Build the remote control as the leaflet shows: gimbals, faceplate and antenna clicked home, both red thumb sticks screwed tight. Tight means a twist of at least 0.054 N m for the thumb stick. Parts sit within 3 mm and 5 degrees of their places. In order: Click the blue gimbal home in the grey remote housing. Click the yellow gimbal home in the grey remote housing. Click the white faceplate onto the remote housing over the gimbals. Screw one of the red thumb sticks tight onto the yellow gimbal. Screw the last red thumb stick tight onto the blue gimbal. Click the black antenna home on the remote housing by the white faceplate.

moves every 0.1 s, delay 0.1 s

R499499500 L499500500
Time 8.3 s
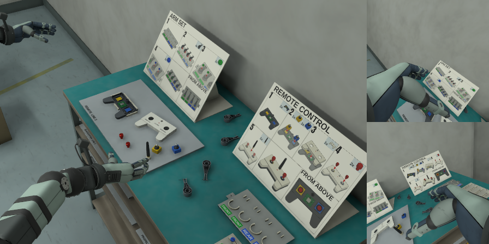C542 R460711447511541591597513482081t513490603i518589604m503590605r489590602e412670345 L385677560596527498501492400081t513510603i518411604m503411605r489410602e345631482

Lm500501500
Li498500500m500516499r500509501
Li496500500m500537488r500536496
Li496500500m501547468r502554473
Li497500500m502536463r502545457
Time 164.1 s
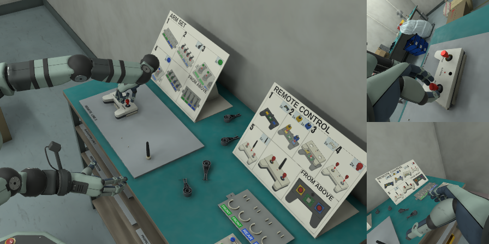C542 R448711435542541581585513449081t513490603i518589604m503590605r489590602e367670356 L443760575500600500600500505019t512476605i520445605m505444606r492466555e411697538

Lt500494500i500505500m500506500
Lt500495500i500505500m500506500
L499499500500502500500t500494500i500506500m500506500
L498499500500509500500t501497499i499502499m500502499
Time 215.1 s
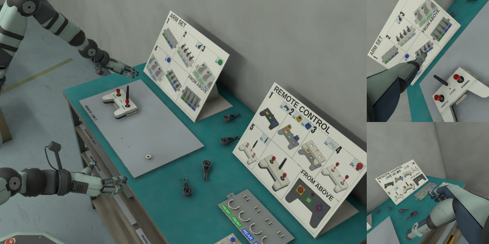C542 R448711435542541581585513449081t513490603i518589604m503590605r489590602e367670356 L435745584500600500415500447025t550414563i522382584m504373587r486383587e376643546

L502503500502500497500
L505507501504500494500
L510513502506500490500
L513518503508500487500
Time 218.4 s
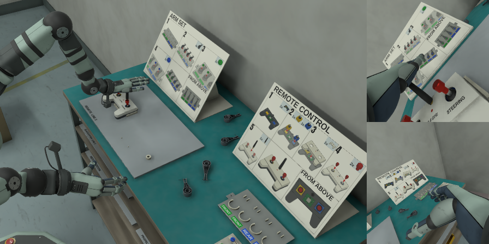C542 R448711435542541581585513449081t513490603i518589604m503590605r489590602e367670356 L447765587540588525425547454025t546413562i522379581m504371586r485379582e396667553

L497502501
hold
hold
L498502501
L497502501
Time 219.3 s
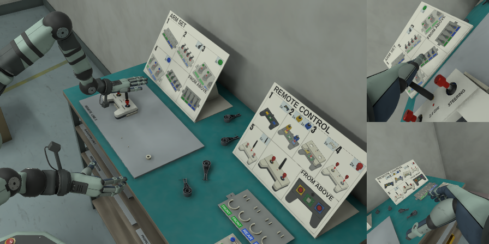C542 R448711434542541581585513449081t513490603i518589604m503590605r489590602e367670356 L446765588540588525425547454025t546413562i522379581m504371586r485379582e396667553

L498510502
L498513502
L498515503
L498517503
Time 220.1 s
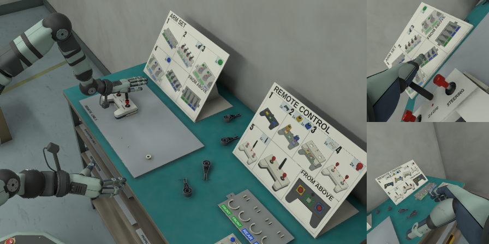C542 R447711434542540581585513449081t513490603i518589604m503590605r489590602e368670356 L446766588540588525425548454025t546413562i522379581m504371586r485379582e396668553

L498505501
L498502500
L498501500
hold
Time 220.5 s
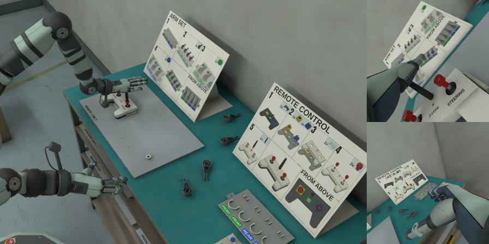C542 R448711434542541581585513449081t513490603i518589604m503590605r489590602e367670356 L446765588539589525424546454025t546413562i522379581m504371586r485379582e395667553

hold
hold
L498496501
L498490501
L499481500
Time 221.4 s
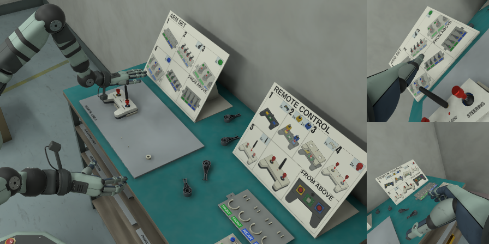C542 R448711435542541581585513449081t513490603i518589604m503590605r489590602e367670356 L444752589542587526426549454025t546413562i522379581m504371586r485379582e388655550

L475465513506500490500
L472473515506500490500e483498525
L471480516505500491500e474509546
L470482517505500491500e462517560
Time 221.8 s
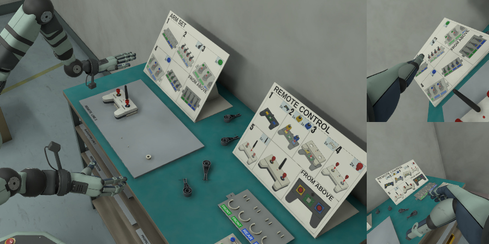C542 R448711434542541581585513449081t513490603i518589604m503590605r489590602e367670356 L434738594553578533433562459025t546413562i522379581m504371586r485379582e380653559

L469482518505500490500e449523564
L470482517506500490500e442525557
L475486513505501491500e444524543
L483490507504501493500e453521529
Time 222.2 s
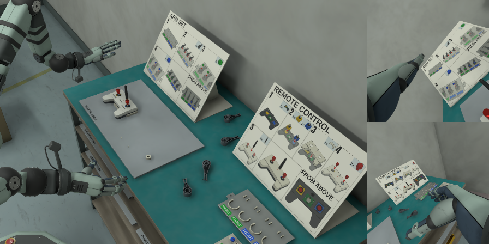C542 R448711435542541581585513449081t513490603i518589604m503590605r489590602e367670356 L422731602562568539442573463025t546413562i522379581m504371586r485379582e357662581

L492495502e472513515
Le490505505
hold
hold
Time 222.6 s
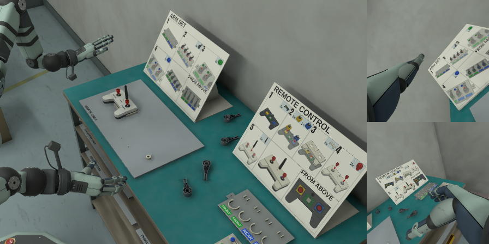C542 R448711435542541581585513449081t513490603i518589604m503590605r489590602e367670356 L419729603565565540445576466025t546413562i522379581m504371586r485379582e350664585

Lt501500500i500501500
Lt511508505i499505505m500502502
Lt519530519i498514513m500512510r501505505
Lt510555534i496523518m500526517r503514512
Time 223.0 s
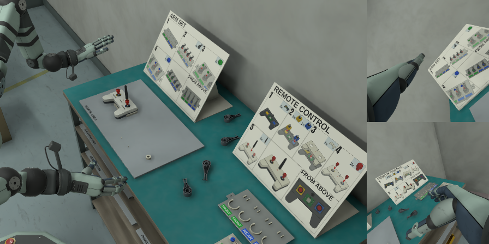C542 R448711435542541581585513449081t513490603i518589604m503590605r489590602e367670356 L419729603565565540445576465026t552416564i522382584m504372587r485379582e350664585

Lt480574538i497523516m500531516r504523516
Lt454573526i498519511m500527510r503521513
Lt454550510r502518509
Lt471526499
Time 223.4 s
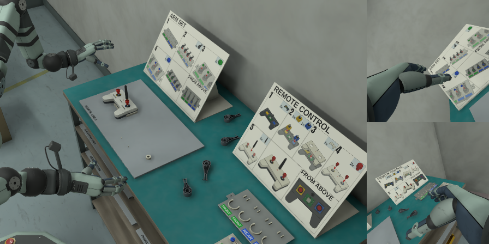C542 R448711435542541581585513449081t513490603i518589604m503590605r489590602e367670356 L419729603565565540445576466075t534494606i518407603m504406605r489402599e350664585

Lt487510498r501506502
hold
hold
hold
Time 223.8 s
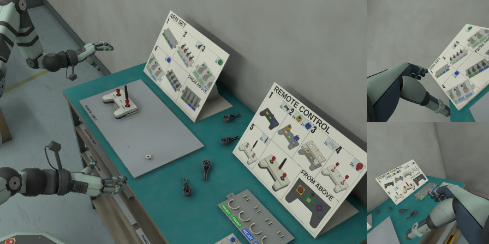C542 R448711435542541581585513449081t513490603i518589604m503590605r489590602e367670356 L419729603565565540445576466081t514510604i518411604m504410606r490410602e350664585

hold
hold
hold
hold
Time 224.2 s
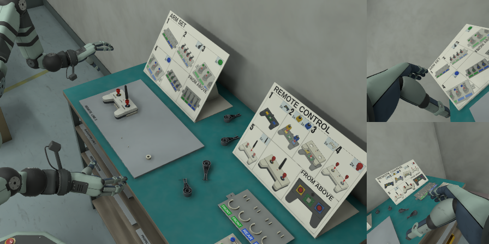C542 R448711435542541581585513449081t513490603i518589604m503590605r489590602e367670356 L419729603565565540445576466081t513510603i518411604m504410606r490410602e350664585

hold
hold
hold
hold
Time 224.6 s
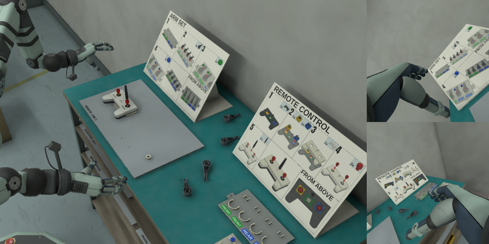C542 R448711435542541581585513449081t513490603i518589604m503590605r489590602e367670356 L419729603565565540445576466081t513510603i518411604m504410606r490410602e350664585

done
